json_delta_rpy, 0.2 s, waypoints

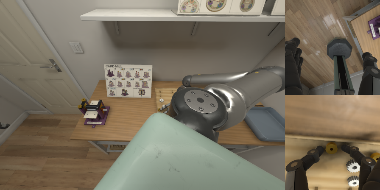R 145 -560 25, 2 1 -100, 71 71 2, 37, tips 0 -28 145, 23 102 129, 0 27 147, -23 103 129. L 594 191 373, 0 0 -100, 0 -100 0, 126, tips 0 76 145, 23 -74 147, 0 -74 147, -23 -74 147. Base. Head -54 48. Camera 100 -66 702, 39 -54 -75, -81 -59 0

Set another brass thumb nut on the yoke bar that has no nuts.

{"right": {"position": {"x": 0.0, "y": 0.1, "z": 0.0}, "grip": 0.21, "thumb": {"thumb_x": 0.0, "thumb_y": 4.8, "thumb_z": 0.0}, "index": {"index_x": 0.0, "index_y": -0.7, "index_z": 0.5}, "middle": {"middle_x": 0.0, "middle_y": -6.5, "middle_z": 0.0}, "ring": {"ring_x": 0.0, "ring_y": -0.8, "ring_z": 0.9}}, "left": {"position": {"x": 0.2, "y": 0.5, "z": 0.1}, "rotation": {"roll": -0.1, "pitch": -0.1, "yaw": 0.0}}, "base": {"forward": -0.5, "left": -0.3, "turn_left": 0.0}}
